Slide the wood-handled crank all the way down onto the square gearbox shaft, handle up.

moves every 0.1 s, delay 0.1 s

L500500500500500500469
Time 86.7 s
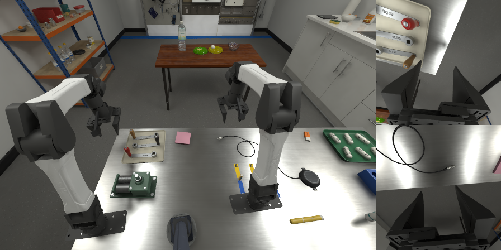C548 R555636378499600498401499488075 L410638358501600499401501486075

L514500505499487501500
L535501514498468502500
L555501522497450503500
L571502529497438504500
L577503531497431504500
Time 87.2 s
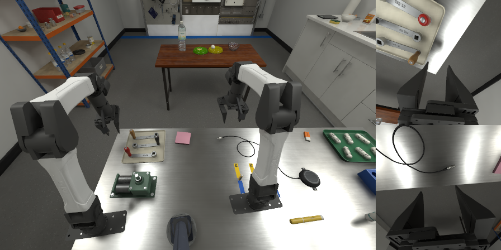C548 R555636378499600498401499488075 L420638363500600500408500461044

L575504530497427504500
L572503529497426503500
L572504529497426501500
L570509528497429500500
L566516527497435500500
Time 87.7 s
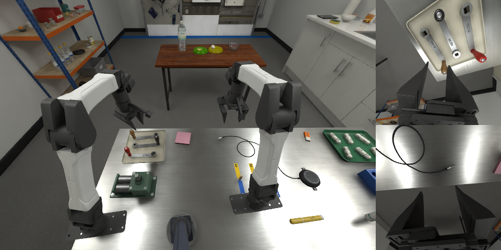C548 R555636378499600498401499488075 L446638372500600499456500410044

L553529521495446501500
L535543514494461501500
L519542509496474500500
L508530507500484499500
L503519504502491499500
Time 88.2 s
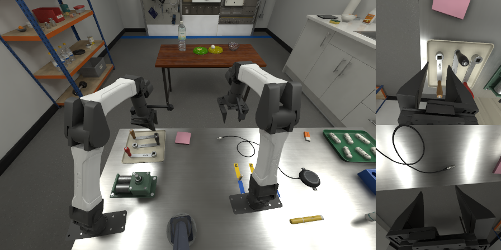C548 R555636378499600498401499488075 L459647376500600495497495400044

hold
hold
hold
L502498505
L498504503504496497500
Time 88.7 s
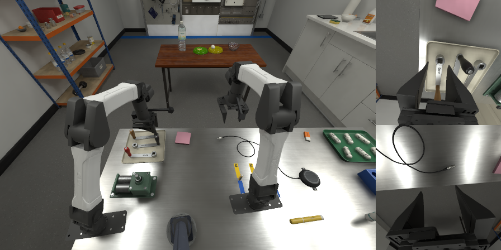C548 R555636378499600498401499488075 L459650376500600496500496400044

L494513502504495497500
L492528499501495497500
L493534500499495498500
L495529504500496498500
L498523505
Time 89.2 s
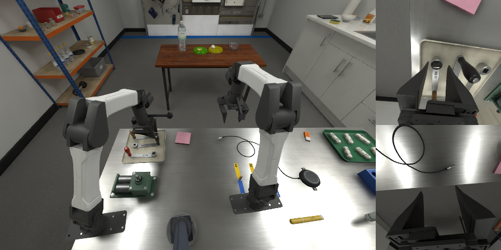C548 R555636378499600498401499488075 L456659374500600493503493400044

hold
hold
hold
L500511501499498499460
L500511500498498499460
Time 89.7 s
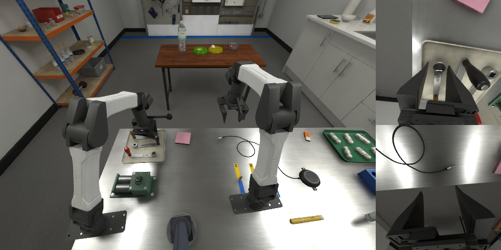C548 R555636378499600498401499488075 L456661375501600495503495400031

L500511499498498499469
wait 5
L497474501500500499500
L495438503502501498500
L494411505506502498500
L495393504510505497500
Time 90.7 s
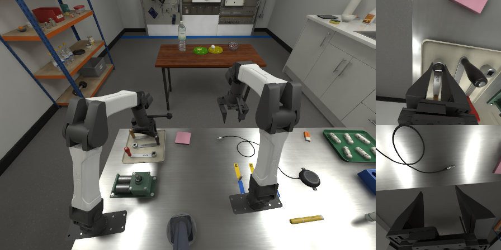C548 R555636378499600498401499488075 L456655376501600495503495400026

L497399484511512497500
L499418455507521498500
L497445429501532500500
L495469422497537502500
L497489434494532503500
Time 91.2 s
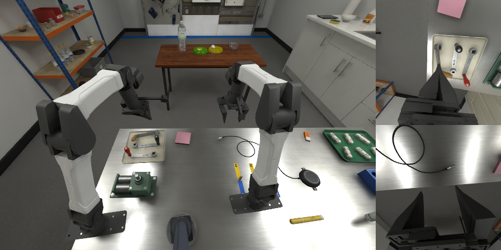C548 R555636378499600498401499488075 L455627368505600508485509402000

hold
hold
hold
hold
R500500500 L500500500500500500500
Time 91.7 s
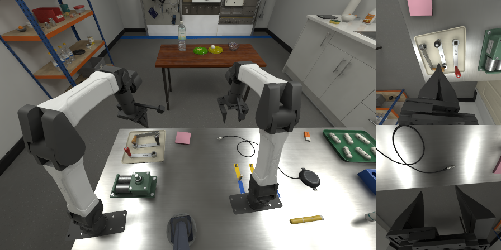C548 R555636378499600498401499488075 L455626359503600504467505406000

hold
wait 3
L498502500500502500540
L484511502501517503540
L469521505501535506531
L457528506502550508500
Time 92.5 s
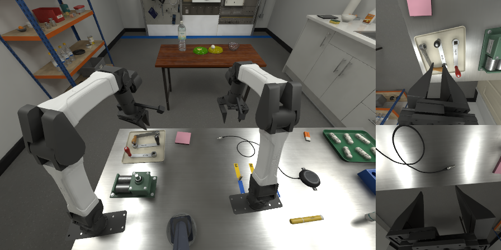C548 R555636378499600498401499488075 L454627359503600504464505407042

L448532508503558510500
L447528507505562511500
L450521506507563511500
L456520506508559510500
L461524506507552509500
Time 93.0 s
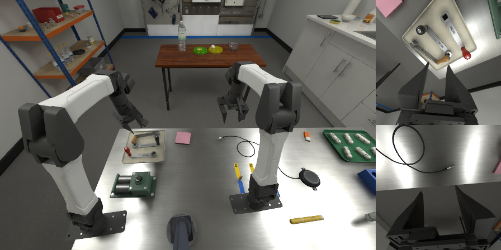C548 R555636378499600498401499488075 L439634361498600507419503441042

L470529505506540506500
L479531504505527504500
L486532503503517502500
L492531503502509501500
L495524504502505501500
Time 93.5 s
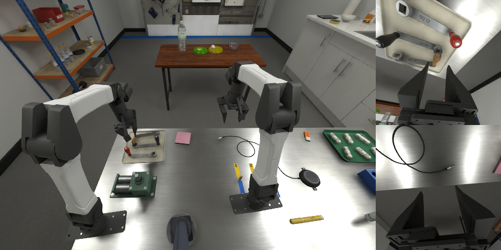C548 R555636378499600498401499488075 L431646359496600507403498475042

hold
hold
hold
L502506507505500501500
L507507508507499500497
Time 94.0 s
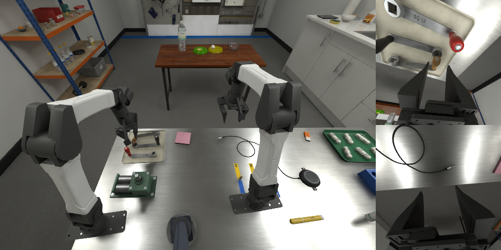C548 R555636378499600498401499488075 L431649360496599510403499477042

L508515506506499501500
L506523504503499501497
L505522503502499501500
L503519503501499501500
L502516502
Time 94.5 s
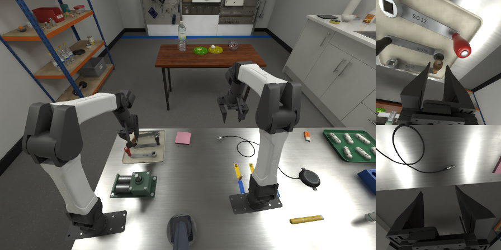C548 R555636378499600498401499488075 L433654361496599512403499478036

hold
hold
L501511499499499501497
L501510499498499501496
hold
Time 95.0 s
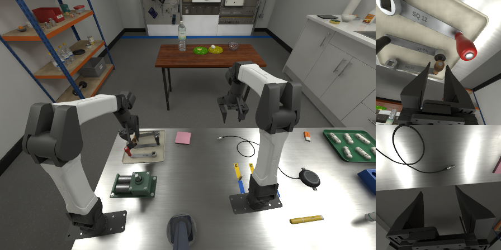C548 R555636378499600498401499488075 L433655361496599514403500477032

L501510498498499501497
hold
L501509498499499501497
hold
L501509499499499501497
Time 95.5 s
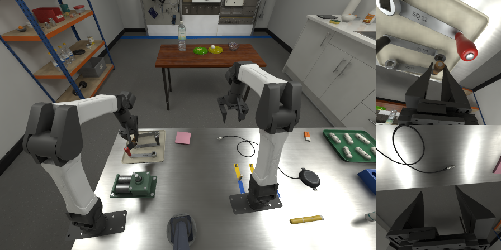C548 R555636378499600498401499488075 L433655361496599514403500477026

hold
L501508499499499501497
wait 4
L501494504502501502500
L499482510506502502500
L494483514506501503500
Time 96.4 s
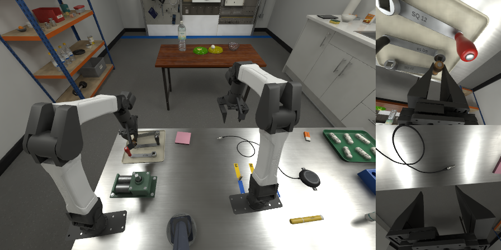C548 R555636378499600498401499488075 L433655361496599514403499477022

L489485519506500503500
L487485526508500503500
L488487531510500503500
L489489531509500503500
L490493530508500503500
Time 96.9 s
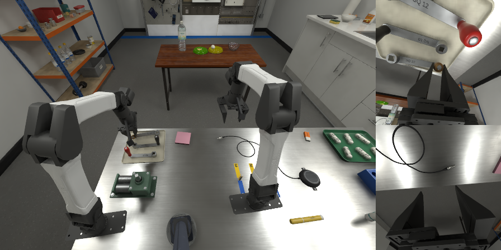C548 R555636378499600498401499488075 L431651367495598520403499477022

L492496527507500503500
L493498522
L493499518
L494500515
hold
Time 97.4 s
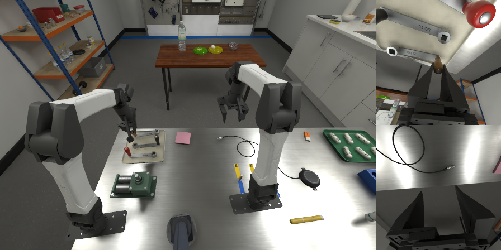C548 R555636378499600498401499488075 L430650371493597523403499476022

hold
L495501509502501501494
L496500506500501501500
L498498500495501499494
L499495494489502498500
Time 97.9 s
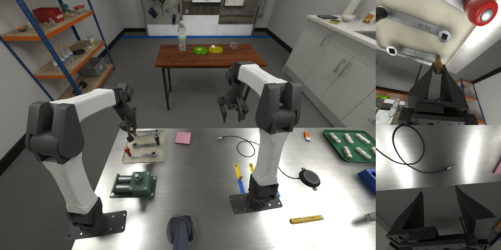C548 R555636378499600498401499488075 L430650371493597523403499477021

L500494493482502496500
L500494494478503495500
L500498496476503493500
L501501496477503493500
L501505492479502494500
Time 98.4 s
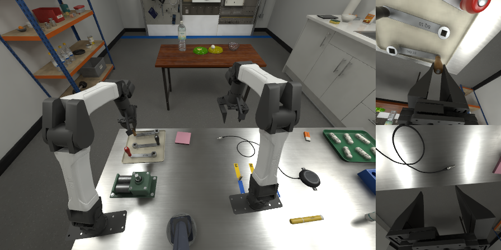C548 R555636378499600498401499488075 L430649373496600506402498479021

L501505491484502495500
L501505489
L501505489490501496523
hold
L501505491493501497500
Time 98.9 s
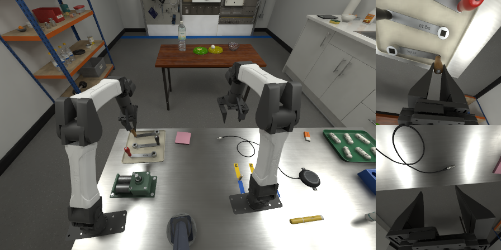C548 R555636378499600498401499488075 L430649372499600496402498480043

L500503495
L499497497
L500482500502498498500
L503466502506493498500
L508461501507476499500
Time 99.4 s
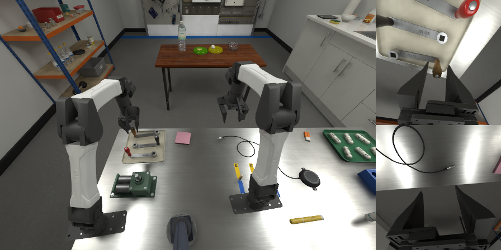C548 R555636378499600498401499488075 L430648371500600493402499480044

L516459499507457499500
L530463501506444500500
L542471503504436500500
L551483504500432500500
L554492505497430500500
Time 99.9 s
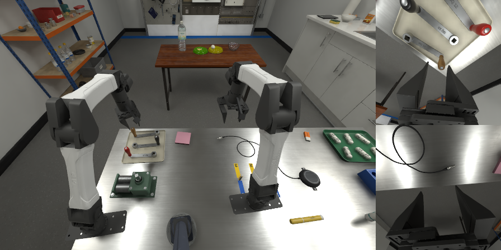C548 R555636378499600498401499488075 L438639372501600500423501436044

L553496506497429501500
L547498508498430502500
L541505511500435501500
L535512512502443501500
L525520510503457501500
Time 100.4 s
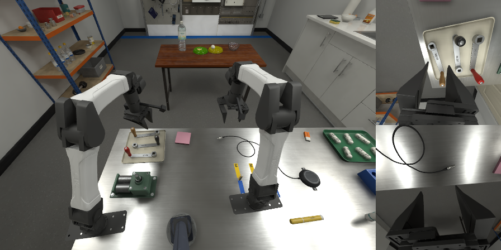C548 R555636378499600498401499488075 L455641374500600497481497402044

L516525509
L507529508504481501500
L501530506502489501500
L500521506502493501500
L501513507
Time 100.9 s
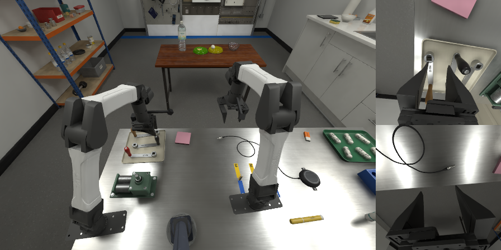C548 R555636378499600498401499488075 L458653374499600494504494400044

hold
L500507504
L500506504
L500506512502499499500
L501506521503500497500
L500509525504500497500
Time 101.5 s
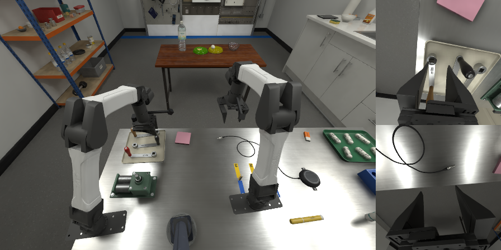C548 R555636378499600498401499488075 L458653375500600496506496400044

L500515525
L498522515501500498500
L497528504498500499490
L498526499497500499500
L499524497497500499494
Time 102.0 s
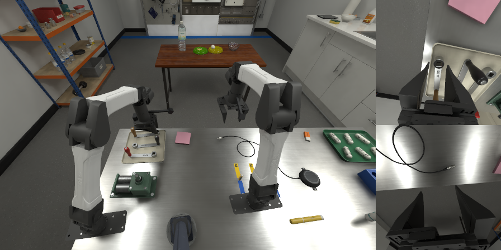C548 R555636378499600498401499488075 L458656380501600499507499400034

L499520497
L499520499
L499523498
L499525498497500501472
L499526497
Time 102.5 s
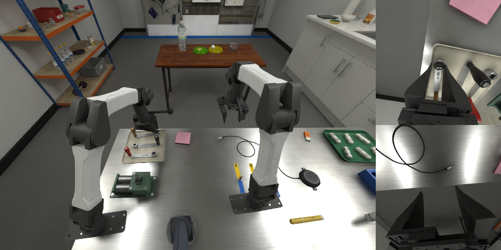C548 R555636378499600498401499488075 L458657380502600498507497400017

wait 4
L500511502500503503500
L502499502501505504500
L499495505
L494495509500504504540
L494496509500503503540
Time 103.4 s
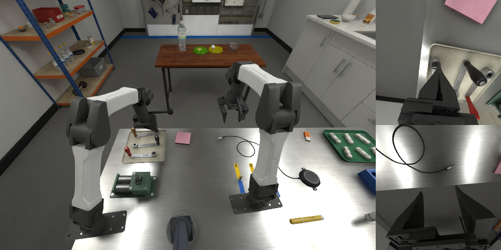C548 R555636378499600498401499488075 L459655380502600497505497400007

L494501505498502503539
hold
L495509496
L496516497497501502500
L497522498
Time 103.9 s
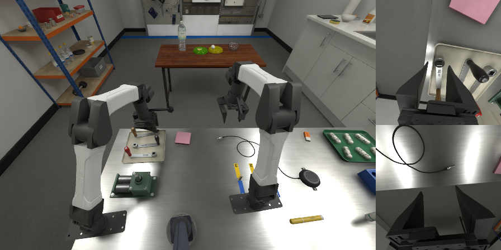C548 R555636378499600498401499488075 L458654381501600498504498400046

L497527498498500501500
L497529498
L497526498
hold
L498516502
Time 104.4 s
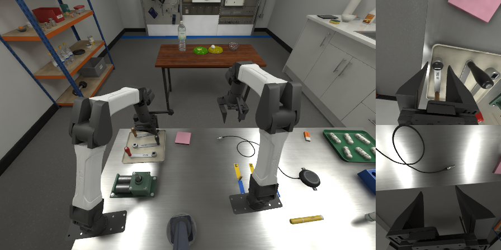C548 R555636378499600498401499488075 L458658380500600497504497400046

hold
L498512499499500501487
L500504494499503501500
L504495489500505501500
L506492490502507501500
